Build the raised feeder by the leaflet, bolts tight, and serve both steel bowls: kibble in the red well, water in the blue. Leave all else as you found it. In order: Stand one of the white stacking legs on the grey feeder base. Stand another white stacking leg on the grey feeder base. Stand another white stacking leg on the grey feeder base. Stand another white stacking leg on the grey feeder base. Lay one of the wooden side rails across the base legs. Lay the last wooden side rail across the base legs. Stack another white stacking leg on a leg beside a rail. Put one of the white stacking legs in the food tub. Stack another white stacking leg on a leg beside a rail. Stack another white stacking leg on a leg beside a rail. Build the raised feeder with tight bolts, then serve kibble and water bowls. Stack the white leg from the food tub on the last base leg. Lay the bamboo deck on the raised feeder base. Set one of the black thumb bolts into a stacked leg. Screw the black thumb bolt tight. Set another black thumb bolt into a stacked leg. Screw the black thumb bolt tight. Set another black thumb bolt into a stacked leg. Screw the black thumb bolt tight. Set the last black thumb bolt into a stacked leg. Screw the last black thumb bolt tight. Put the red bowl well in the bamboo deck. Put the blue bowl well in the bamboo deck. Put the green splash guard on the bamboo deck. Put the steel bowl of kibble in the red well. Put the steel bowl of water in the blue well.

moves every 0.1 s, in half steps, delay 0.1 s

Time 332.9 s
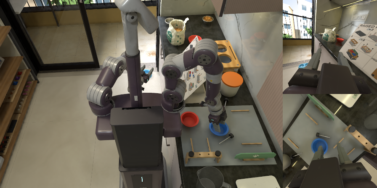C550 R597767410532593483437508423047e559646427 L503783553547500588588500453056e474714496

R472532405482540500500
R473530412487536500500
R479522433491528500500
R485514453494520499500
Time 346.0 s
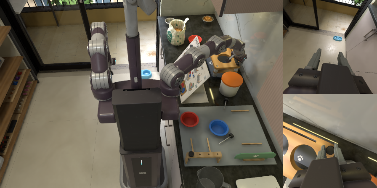C550 R668783556534590525559501419028e597699505 L424787575492569572600502509056e430678522

L358462306437448483500
L402456301441452479500
L442454306448454475500
R498500499 L473456328457460475500
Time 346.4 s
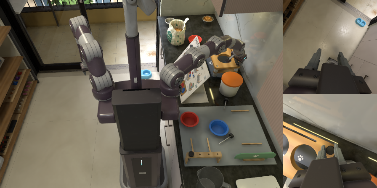C550 R668783556534590526559501419028e597700505 L394779536484594531590501544056e413658501

L491460352466468475500e492456423
L498468379475474479500e495468436
L505476420482482487500e504480460
L505488458488492492500e503488484
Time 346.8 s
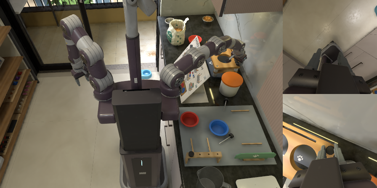C550 R668783556534591525559501419028e597700505 L392770506497600505577499564056e411648485

Le502498496
L499500497
hold
hold
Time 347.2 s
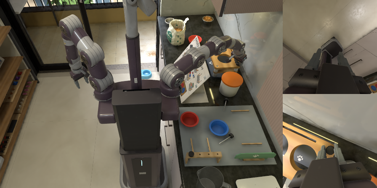C550 R668783556534591525559501419028e597700505 L393769501500600500575500567056e412647482

hold
hold
L496500498
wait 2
R492486494502502496518
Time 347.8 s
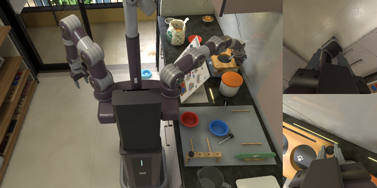C550 R668783556534590525559501419028e597700505 L393769501500600500575500566056e412647483

R485474489506504492500
R475456482510508487500
R469446476511510485500
R472452480509508486500
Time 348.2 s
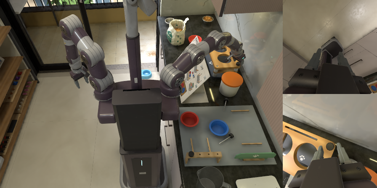C550 R665777554542586529555501417046e595690504 L393769501500600500575500566056e412647483

R479468488504504491500
R489486495502502496500
hold
hold
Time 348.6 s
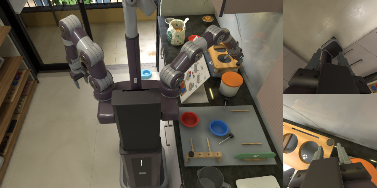C550 R661772552547583530553501415046e591680502 L392769501500600500575500566056e412647483

R499496497
R499498497
R505510503
R514524507
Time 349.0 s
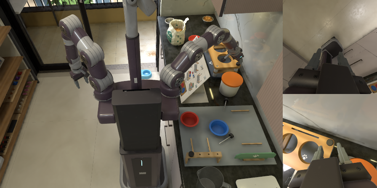C550 R662772552547583530553501415046e591680502 L393769501500600500575500566056e412647483

R521538512
R526542515
R523536513
R516526508500500500500
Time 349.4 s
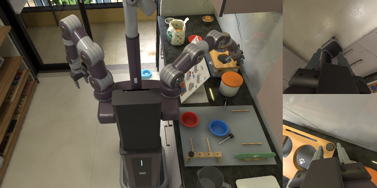C550 R666781555547583530553501415046e594689504 L393769501500600500575500566056e412647483

R509512504
hold
hold
R497496496501500498460
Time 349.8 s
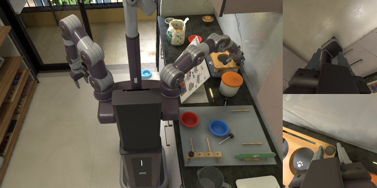C550 R668784556547583530553501415046e595695505 L393769501500600500575500566056e412647483

R499496497500500500460
R498496499500500500460
R499498497500500500490
R499496497500500500490
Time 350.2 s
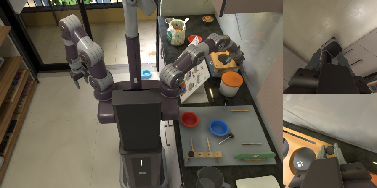C550 R668783556547583530553500415029e595695505 L393769501500600500575500566056e412647483

R499496497500500500490
hold
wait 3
R499476497
R499452497
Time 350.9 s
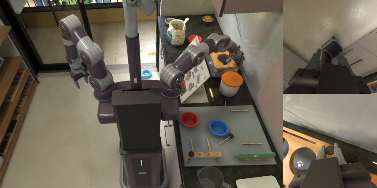C550 R668783556547583530553500415028e595695505 L393769501500600500575500566056e412647483

R497428496 L497500496
R495412496
R493406492
R488412483
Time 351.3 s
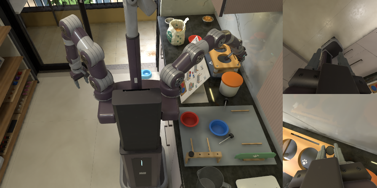C550 R668770556547583530553500415028e593685503 L393769501500600500575500566056e411647483

R469432459501502503500
R444454436503504504500
R421462442503500504500
R404460463501494503500
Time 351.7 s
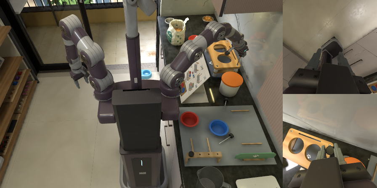C550 R662756549547583530552502414028e587669497 L393769501500600500575500566056e412647483

R395458488501488503500
R394458503499486502500
R396456510499484502500
R395456512499482502500e433446482
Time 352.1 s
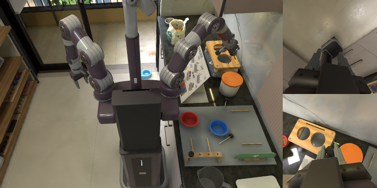C550 R642747544545583534557503418028e574654492 L392769501500600500575500566056e412647483

R395454512499482502500e434450480
R400458510499482502500e438456477
R419468508499484502500e452468479 Le505504494
R446478506499488502500
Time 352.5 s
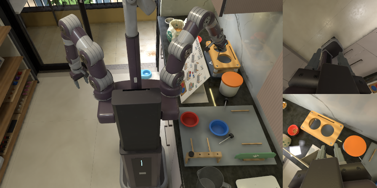C550 R621738546540583539567503426028e561644487 L392769501500600500575500566056e411646483

R474490503
hold
R497500501
hold
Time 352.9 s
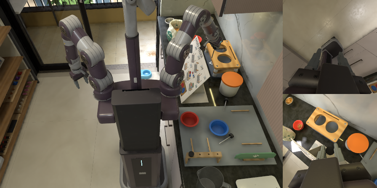C550 R614735547537583541571503429028e556641485 L392769501500600500575500566056e412647482

hold
hold
B505500500
B514500500
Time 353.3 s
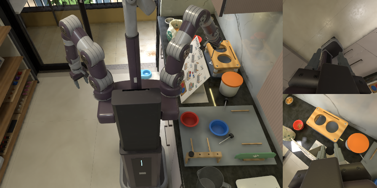C550 R613735547537583541571503429028e556641485 L392769501500600500575500566056e412647482

B525500500
R500502509498500499500 B535500500
B543500500
B551500499
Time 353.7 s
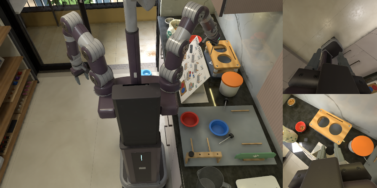C550 R613735558537583541571503429028e556641494 L392769512500600500575500567056e411647492

B558499499
B562499500
B565500500
B567500499
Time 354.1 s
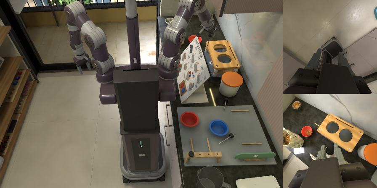C550 R613735583538583541571503429028e556641518 L392769537500600500575500566056e411647515

B568500499
B567500500
B563499500
B558499500
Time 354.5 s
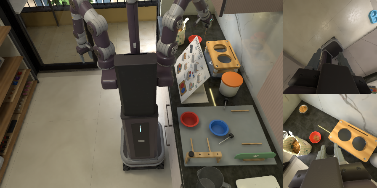C550 R612735612538583541571503429028e555641546 L391769566500600500575500566056e410647544

B551500500
B544500499
B535500499
B526500500
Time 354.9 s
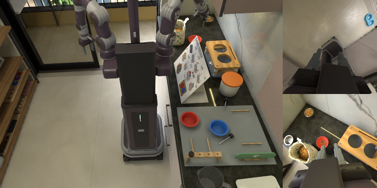C550 R612735633538583540570503429028e554641568 L391769587500600500575500566056e410647566

B515500500
hold
hold
hold
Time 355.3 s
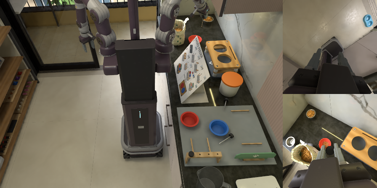C550 R612735638538583540570503429028e554641575 L390769592500600500575500566056e410647573

hold
hold
hold
hold
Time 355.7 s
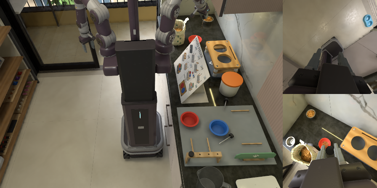C550 R612735638538583541570503429028e554641575 L390769592500600500575500566056e410647574

hold
hold
R499502497 L499504497
R498514499e500516500 L500514500e500516500
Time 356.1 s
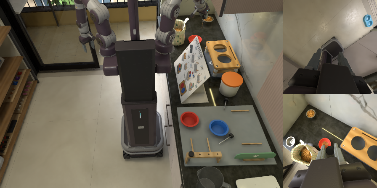C550 R612735637538583541570503429028e554641575 L390769592500600500575500566056e410647574

R500528500e498530499 L500528500e503530499
R501540498e500542500 L501540498e501542498
R501548498e503546504 L499550497e496548505
R499552497e505548504 L499554497e493550506
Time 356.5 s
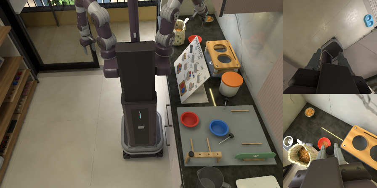C550 R612742638538583541570503429028e555647576 L391776592500600500575500566056e409653574

R498546499e502544501 L498546499e496546503
R499540497e500542500 L500540500e500542500
R499540497e498542499 L501540498e500542500
R499540497e498542499 L499540497e501542498
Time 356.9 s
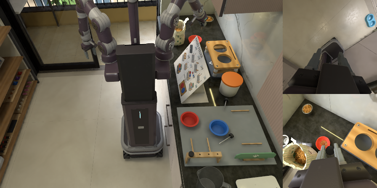C550 R612753637538583541570503429028e555656576 L391786592500600500575500566056e409663575

R500540500e500542500 L498542499e500544500
R501538498e500542500 L500540500e501542498
R499540497e500542500 L500542500e500542500
R499540497e500542500 L499540497e500542500
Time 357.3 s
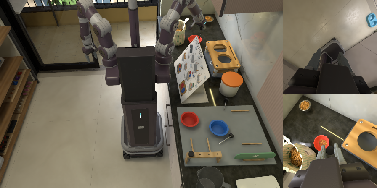C550 R612762638538583541570503429028e555665576 L390795592500600500575500566056e409672575

R498540499e500542500 L499540497e501540498
R500532500e497540496 L501532498e505536494
R501520498e494530493 L500520500e508526493
hold
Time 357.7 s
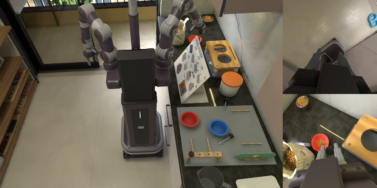C550 R612770638538583541570503429028e555674576 L391803592500600500575500566056e409680574

hold
hold
R498500499
hold
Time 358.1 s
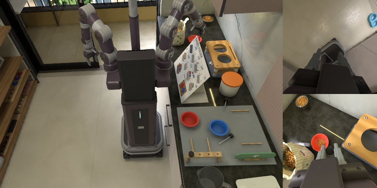C550 R612770637538583541570503429028e554676575 L390803592500600500575500566056e410681574

R499494493
R500482476500504500500
R501464456500508500500
R502444435500512500500
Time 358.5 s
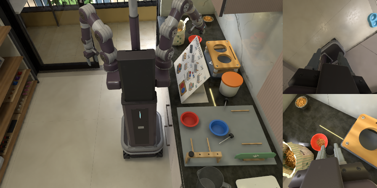C550 R612767635538583540569503428028e553675574 L391803592500600500575500566056e410681574

R507432415500516500500
R516434404498520499500 L499500497
R531448402497524501500
R549468401497528501500
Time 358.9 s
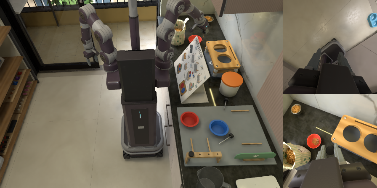C550 R614754617543583536560503420028e545669562 L390804592500600500575500566056e410682574

R563486404498530499500
R575500407496530498500
R581508408496530498500
R580510410498530499500
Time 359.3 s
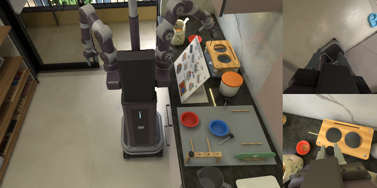C550 R628752598549583526543502410028e545669557 L390804592500600500575500566056e410682574

R580510410499528497500
R578510409499528497500
R578510409498526499500
R579510411496524498500
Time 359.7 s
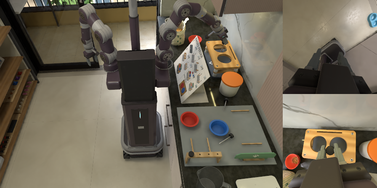C550 R645755580553583516525502403028e554671557 L390804592500600500575500566056e410682574

R577512410496522498500
R577510412499522497500
R571508419499520497500
R554506437499514497500
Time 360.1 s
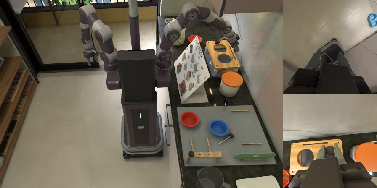C550 R661757563555583507509502400028e566676554 L391803592500600500575500566056e410682574

R533504458499510497500
R514500480
R503498495498502499500
hold
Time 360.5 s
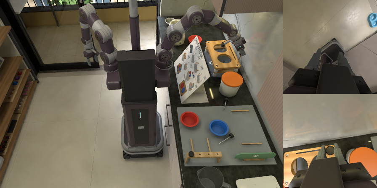C550 R667758555556583503504501400028e573679551 L391803592500600500575500566056e410682574

hold
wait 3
R499498502
hold
hold
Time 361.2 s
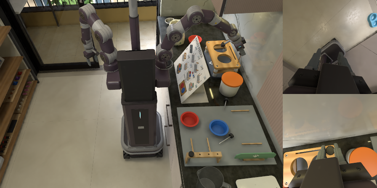C550 R667758556556583503504501400028e573679552 L391803592500600500575500566056e410682574

hold
R503510499501500498500
R505520498
R505524498499500497500
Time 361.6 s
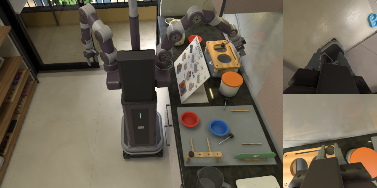C550 R668760556556583503504501400028e573679552 L390804592500600500575500566056e410682574

R503524499
R500526500
R498526499
R498530499
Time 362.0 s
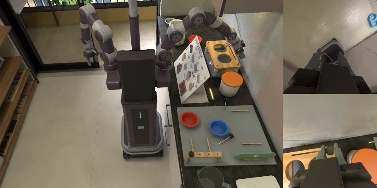C550 R669766555557582502504500400028e576682552 L391803592500600500575500566056e410682574

R498536499
R497538501
R499538502
R499536502
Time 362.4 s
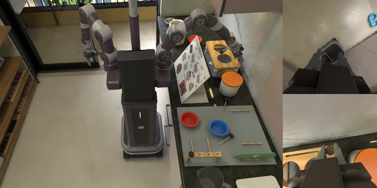C550 R669773555557582502504500400028e579684552 L391803592500600500575500566056e410682574

R498536499
R498532499
R498526499
R497520501
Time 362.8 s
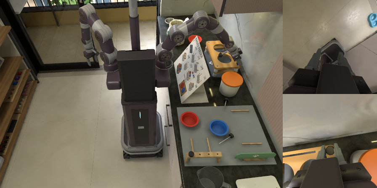C550 R669781555557582502504500400028e583688552 L391803592500600500575500566056e410682574

R497516501
hold
R498506499
hold
